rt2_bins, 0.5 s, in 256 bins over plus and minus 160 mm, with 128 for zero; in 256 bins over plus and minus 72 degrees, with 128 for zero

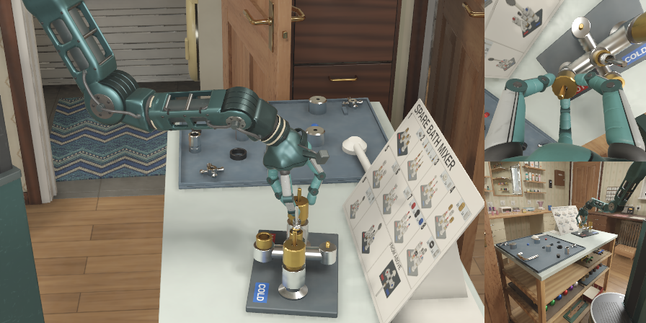R 336 -455 119, 10 -18 -98, -86 48 -18, 35, tips 0 -27 152, 22 13 152, -22 12 151. Base. Camera -717 -1299 956, 64 60 -48, 68 -73 -1

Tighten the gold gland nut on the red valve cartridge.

0 128 127 129 132 123 99 219 128 128 128 128 128 128 128 128 128 128 128 128
